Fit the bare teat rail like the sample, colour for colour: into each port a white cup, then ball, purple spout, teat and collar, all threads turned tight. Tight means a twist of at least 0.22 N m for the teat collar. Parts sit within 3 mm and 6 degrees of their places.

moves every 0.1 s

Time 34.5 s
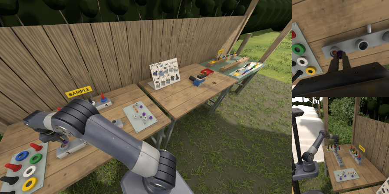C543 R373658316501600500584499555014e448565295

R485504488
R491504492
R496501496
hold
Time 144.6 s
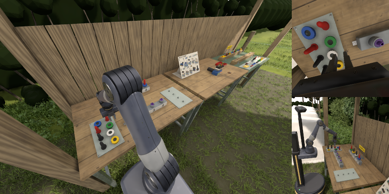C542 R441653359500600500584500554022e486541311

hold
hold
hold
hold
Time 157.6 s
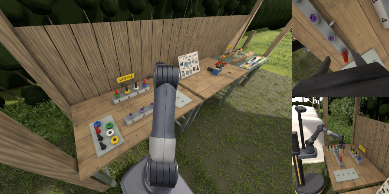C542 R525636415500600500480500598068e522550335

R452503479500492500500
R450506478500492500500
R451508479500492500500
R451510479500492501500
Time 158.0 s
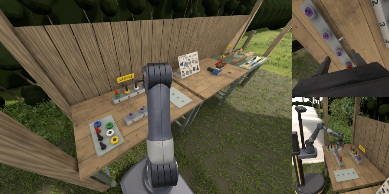C542 R504638406500600500469500595068e512545329

R452512479500492501500
R452513479499493500500
R452514479499493500500
R452515479500492501500
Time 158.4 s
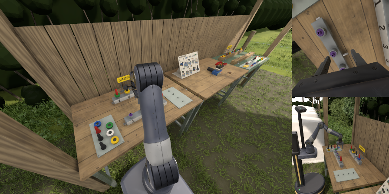C542 R482644397500600499458501591068e503545327

R453514479500492501500
R453515479500493500500
R453515480500493500500
R452516480500492501500
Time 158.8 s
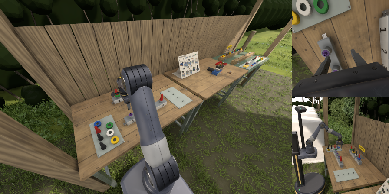C542 R461651388501600500448501585068e493546325

R453516479500492501500
R454515480500493501500
R453515480500493501500
R454515480500492500500
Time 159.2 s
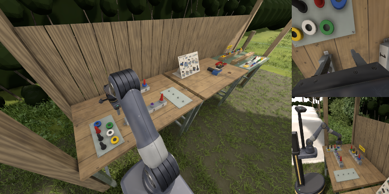C542 R440658380500600500438500579068e482551325

R453516480500492500500
R454515480500493501500
R454514480500493501500
R459512482500493501500
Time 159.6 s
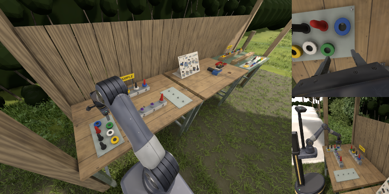C542 R419665371500600500429500571068e470558323

R464511483500494501500
R470509486500495500500
R476506489500496500500
R483504492500497501500
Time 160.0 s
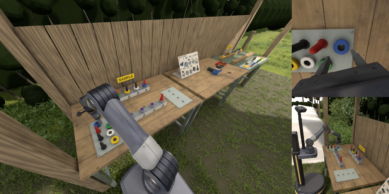C542 R405670365500600500424501565068e461565321

R490502495
R495501497500499500500
hold
R501499500
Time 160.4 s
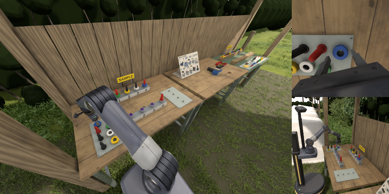C542 R402671363500600500423501564068e459566321

R501498500500500501500
R501499500
R502499500
R502501500
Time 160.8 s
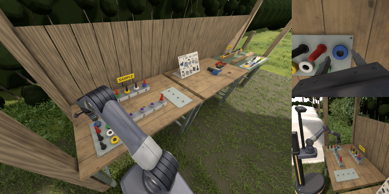C542 R402671364500600500423500564068e459566321

R501504500
R501509500
R501514500
R501514499
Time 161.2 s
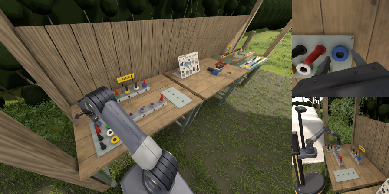C542 R402675364500600499423500564068e458569322

R501510499
R501506499
R501502500
hold
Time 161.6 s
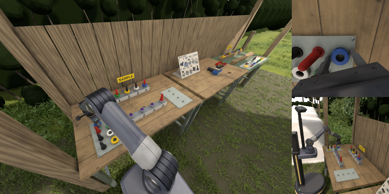C542 R402678364500600500423500564068e457570323

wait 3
R502498500
hold
hold
R502499500
hold
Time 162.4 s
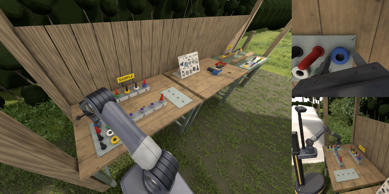C542 R402678364500600500423500564068e457570323

hold
R501499499500500500478
hold
hold
